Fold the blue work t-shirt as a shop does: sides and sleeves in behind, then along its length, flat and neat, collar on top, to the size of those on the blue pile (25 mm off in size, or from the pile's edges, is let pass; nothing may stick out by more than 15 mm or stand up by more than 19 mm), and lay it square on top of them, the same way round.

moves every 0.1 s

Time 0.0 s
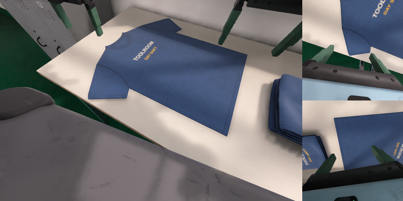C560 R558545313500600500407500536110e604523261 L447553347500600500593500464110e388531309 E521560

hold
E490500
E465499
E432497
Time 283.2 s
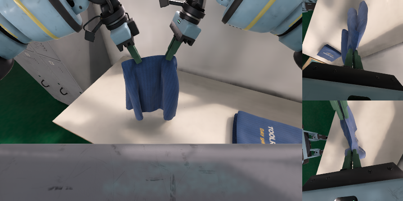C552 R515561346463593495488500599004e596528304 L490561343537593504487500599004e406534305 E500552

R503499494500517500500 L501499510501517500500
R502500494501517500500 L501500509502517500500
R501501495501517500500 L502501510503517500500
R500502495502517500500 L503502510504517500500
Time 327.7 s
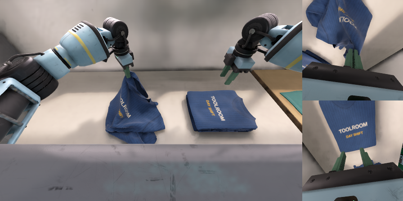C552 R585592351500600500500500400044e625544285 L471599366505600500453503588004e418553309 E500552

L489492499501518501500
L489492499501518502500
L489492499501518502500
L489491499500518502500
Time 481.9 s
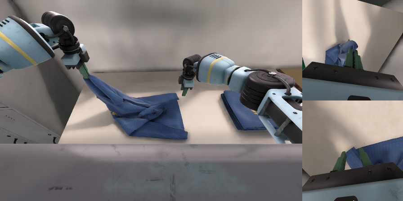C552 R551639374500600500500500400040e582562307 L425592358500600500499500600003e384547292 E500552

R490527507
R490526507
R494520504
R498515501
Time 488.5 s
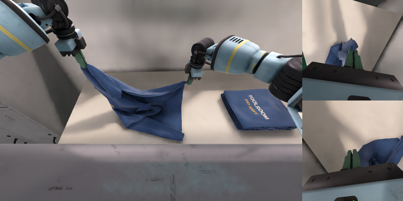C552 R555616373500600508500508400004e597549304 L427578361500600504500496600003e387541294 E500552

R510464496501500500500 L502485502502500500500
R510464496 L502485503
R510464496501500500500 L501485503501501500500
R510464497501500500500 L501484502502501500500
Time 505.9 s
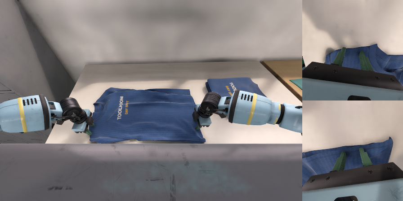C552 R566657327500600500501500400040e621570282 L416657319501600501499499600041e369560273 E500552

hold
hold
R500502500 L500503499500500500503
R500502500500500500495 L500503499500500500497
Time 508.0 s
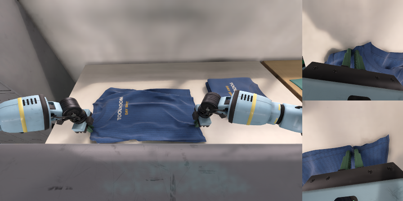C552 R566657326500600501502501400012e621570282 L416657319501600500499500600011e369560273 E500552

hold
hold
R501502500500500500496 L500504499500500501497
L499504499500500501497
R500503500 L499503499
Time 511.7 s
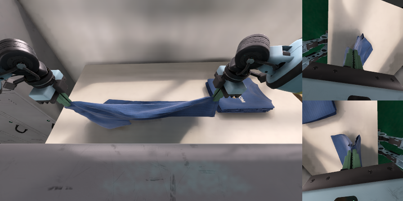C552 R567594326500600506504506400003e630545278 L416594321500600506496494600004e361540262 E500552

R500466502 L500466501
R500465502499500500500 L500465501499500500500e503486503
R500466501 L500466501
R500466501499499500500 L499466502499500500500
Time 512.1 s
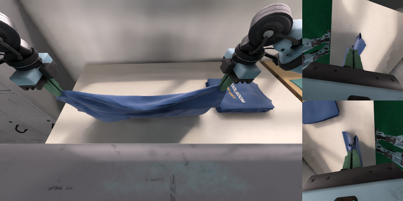C552 R567581327500600505503505400003e629539280 L416581321500600505496495600004e362535264 E500552

R500467501 L499468502
R500466502499500500500e495482504 L500466502
R500466501e495475502 L500466501499500501500
R500467498e497472498 L500468498
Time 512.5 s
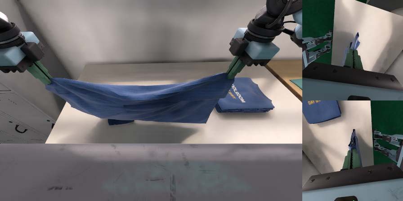C552 R567564327499600503504503400003e627531281 L416564322499600504496496600004e364530266 E500552

R501469496e497471495 L500470496
R500470495e497471493 L500470495
R500470495e496472492 L500470495
R500472495e496476493 L500472495e504482498
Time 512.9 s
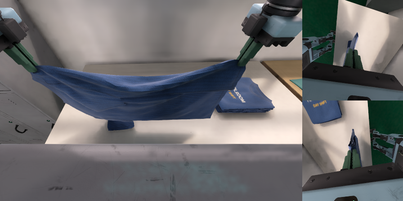C552 R567551325500600503504503400003e626519278 L416551320499600503496497600004e366526267 E500552

R500471495e495475492 L500471496e504477496
R501471495e495474491 L501471496e504477494
R500470495e494473490 L501470495e506476494
R500470495e493475490 L500470495500501500500e506475492
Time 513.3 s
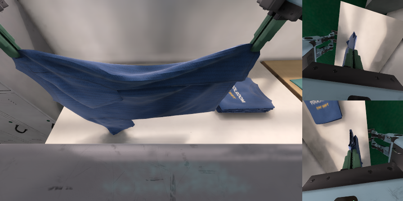C552 R567538323500600503504503400003e624508274 L417538318499600503496497600004e368515265 E500552

R500471495e492477491 L500471495e506476492
R500470495e492478491 L500471496e507478493
R500473496e492483494 L500473496e506483496
R500482497 L500482497
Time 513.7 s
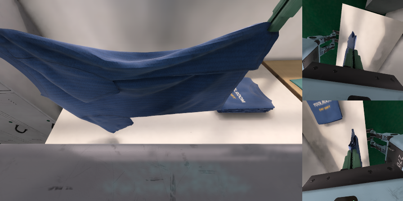C552 R567525321500600503504503400003e620499270 L416525316499600503497497600004e371506262 E500552

hold
hold
hold
R501499500 L500499500
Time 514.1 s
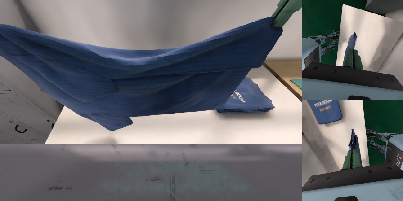C552 R567524321500600503504503400003e620498270 L416524316499600503496497600004e371505262 E500552

hold
hold
hold
hold
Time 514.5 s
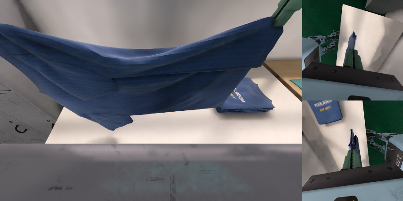C552 R568524321500600503504503400003e620498270 L416524316499600503496497600004e371505263 E500552

hold
hold
hold
hold
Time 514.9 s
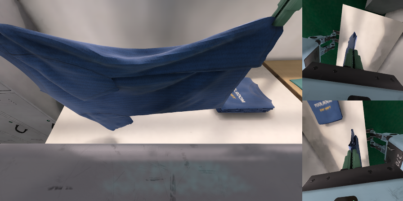C552 R568524321500600503504503400003e620498270 L416524316499600503496497600004e371505263 E500552

hold
hold
hold
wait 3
R501499500 L498499500501500499500
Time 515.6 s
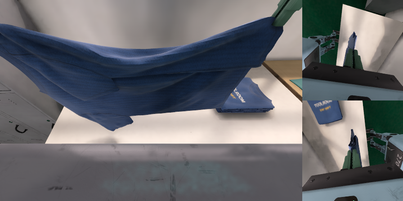C552 R568524321500600503504503400003e620498270 L416524316499600503496497600004e371505263 E500552

R503498500 L496498499
R504497499 L494497499500500499500
R503497499 L495497500
L497498500
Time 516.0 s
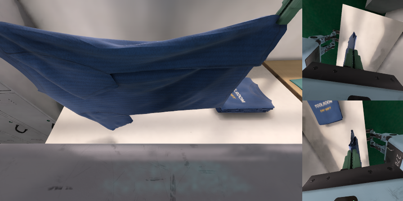C552 R569523321500600503504503400003e620498270 L414523316500600503496497600004e370506262 E500552

R501500500
hold
hold
hold
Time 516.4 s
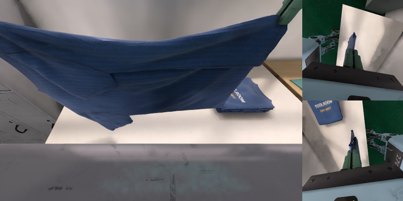C552 R569523321500600503504503400003e621498270 L414523316500600503496497600004e370506262 E500552

hold
B497501501
B485504503
B470508507
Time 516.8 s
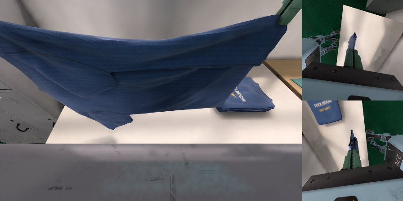C553 R569524321499600502504502400003e621498269 L414523315500600503496497600004e370506261 E500552

B459511510
B457511510
B466509507
B482505504
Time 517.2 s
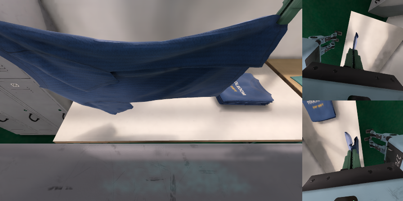C552 R569522321500600504504504400003e621498272 L414522316501600505496495600004e371506264 E500552

hold
hold
hold
hold
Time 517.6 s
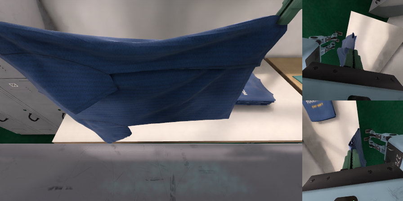C552 R569523321500600503504503400003e620498269 L414523315500600503496497600004e370506261 E500552

hold
hold
hold
hold
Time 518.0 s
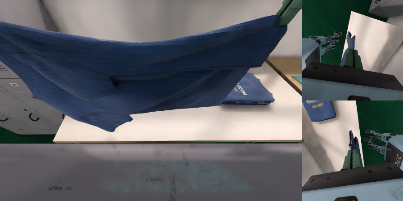C552 R569523321500600503504503400003e621498270 L414523316500600503496497600004e370506261 E500552

hold
hold
R500500499 L500500499
hold
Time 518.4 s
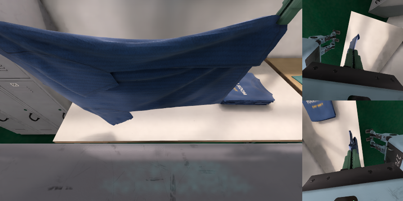C552 R569523321500600503504503400003e621498270 L414523316500600504496496600004e370506262 E500552

hold
hold
hold
hold
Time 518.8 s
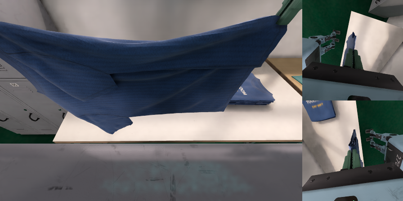C552 R569523321500600503504503400003e621498270 L414523316500600503496497600004e370506262 E500552

hold
hold
hold
hold
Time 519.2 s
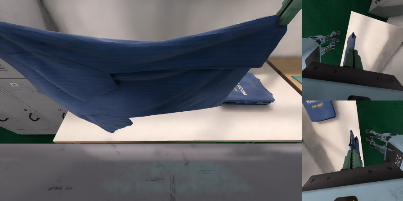C552 R569523321500600503504503400003e621498270 L414523316500600503496497600004e370506262 E500552

hold
hold
hold
hold
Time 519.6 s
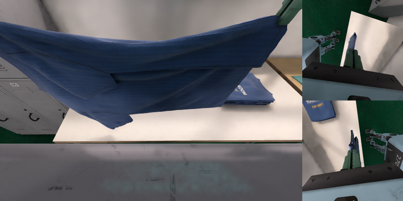C552 R569523321500600503504503400003e621498270 L414523316500600503496497600004e370506262 E500552

hold
hold
hold
hold
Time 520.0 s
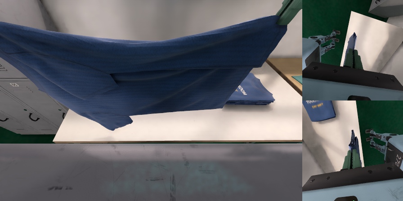C552 R569523321500600503504503400003e621498270 L414523316500600503496497600004e370506262 E500552

hold
hold
hold
hold
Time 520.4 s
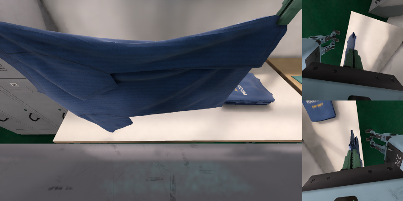C552 R569523321500600503504503400003e621498270 L414523316500600503496497600004e370506262 E500552

hold
hold
hold
hold
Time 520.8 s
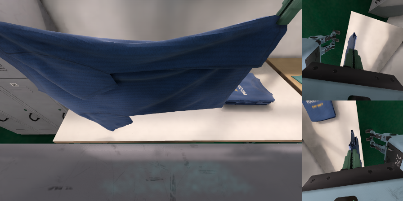C552 R569523321500600503504503400003e621498270 L414523316500600503496497600004e370506262 E500552

hold
hold
hold
hold
hold
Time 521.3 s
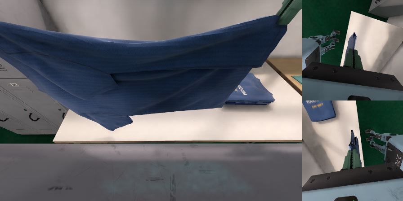C552 R569523321500600503504503400003e621498270 L414523316500600503496497600004e370506262 E500552

hold
hold
hold
R506501493500502500500 L504501496499502500500
R512503486499503500500 L509503493499503500500
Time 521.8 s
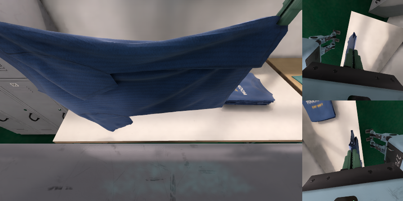C552 R570523320500600503503503400003e622499269 L415523315500600503498497600004e370506262 E500552

R515504483499502500500 L512504491499503500500
R515504483498501500500 L512503490499501500500
R514503483 L511503491498500500500
R513504484498500500500 L510504492
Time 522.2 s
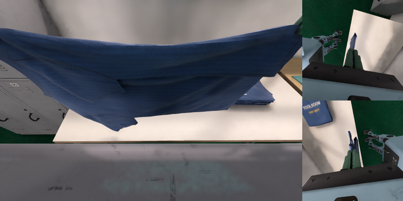C552 R576525313500600501500501400003e627502264 L420525311500600501500499600004e370506262 E500552

R509506490 L506508494499500500500
R503509495 L502510496
R500511498 L500511498
R499512499 L499512499
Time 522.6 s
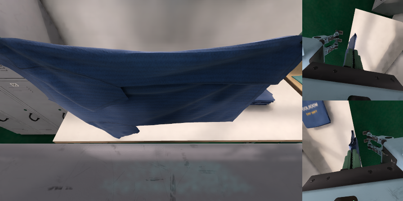C552 R578529310500600500500500400003e630505261 L422529309500600500500500600004e370507262 E500552

R500515503 L500515503
R501518508 L500517508
R501519515501500500500 L500519515501500500500
R500519521502500499500 L500519521502500500500e501503505
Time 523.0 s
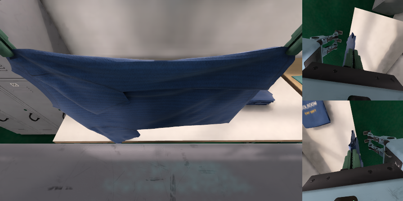C552 R579535312500600500500500400003e631509263 L422535311500600500500500600004e369511263 E500552

R499519523502500499500 L499519523503500500500
R500519523503500500500 L499518523
R500518523503500500500e497502507 L500519523503500500500
R501519523503500500500 L501519523
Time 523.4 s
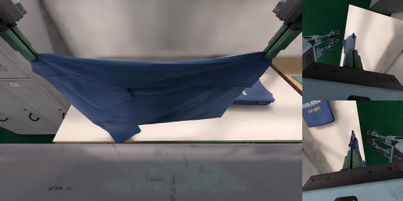C552 R578544323500600504500504400003e630510267 L421545322500600504500496600004e370512266 E500552

R500520523 L500520523502500500500
R500522523502500500500 L500521523502500500500
R500522522 L499521522
R500521522 L500522522502500500500
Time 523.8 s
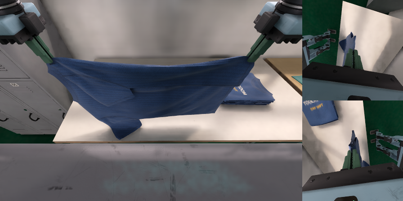C552 R578554333500600506500506400003e628513272 L421554332500600506500494600004e372515271 E500552

R500521522502500500500 L500522522
R501522522 L500522522502499500500
R501522522 L500521522
R500522522502500500500 L500521522502500500500e507503511
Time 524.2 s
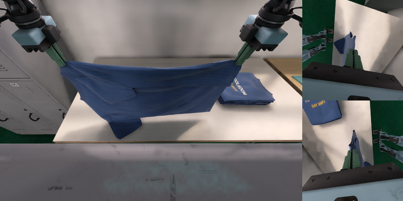C552 R578563342500600507500507400003e625516277 L422563342500600508499492600004e374518277 E500552

R500522522 L499522522
R500522522502500500500e492505512 L500522522502500500500
R500521522e491504512 L500522522
R500522522502500500500 L500522522502500500500
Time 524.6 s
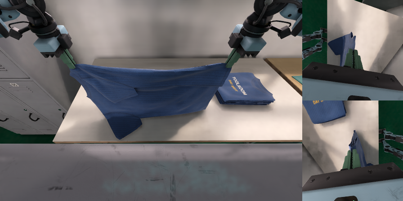C552 R578573352500600510500510400003e622518282 L421573351500600509500491600004e378520282 E500552

R501522522 L499522522502500500500
R501522522502500500500 L499522523502500500500
R500522523503500500500 L500522523503500500500
R500522523 L500522523
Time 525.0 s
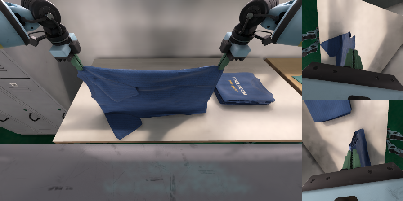C552 R578583361499599512500512401003e618523288 L421583361500599512500488599004e382525287 E500552

R500522523502500499500 L500522523503500500500
R500522523503500500500 L500522523
R500522523503500500500 L500522523502500500500
R501522523503500500500 L500522523503500500500
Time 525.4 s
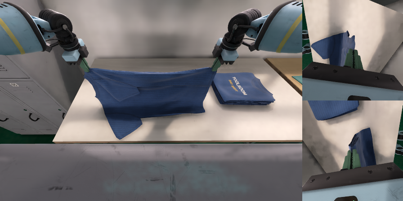C552 R578592371500599515500515401003e612528294 L421592371501599515500485599004e387530293 E500552

R500522523 L499522523503500501500
R500522523502500500500 L499522523503500501500
R500522523503500499500 L500522524503499500500
R500522523503500499500 L500523523
